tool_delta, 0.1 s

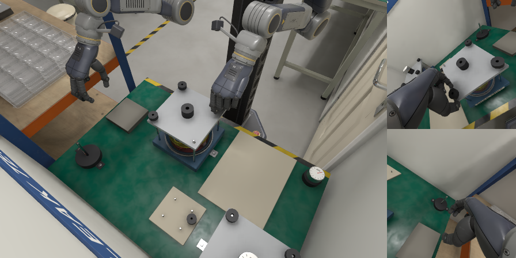R -295 517 473, 7 100 -5, -57 0 -82, 52, tips 15 13 125, 24 80 126, 6 80 125, -10 40 66, -22 39 60. L 71 524 422, 0 100 0, 60 0 80, 23, tips 16 -20 124, 15 -73 126, 7 -44 71, -10 -41 62, -22 -40 56. Base. Camera 691, -1 84 54, 100 2 0

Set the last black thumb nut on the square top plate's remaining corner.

R500500500500500500501i500501500m500501500r500500499l500500500 L500500491t500500500i500499500m500500503r500500502l500500501 B500500500
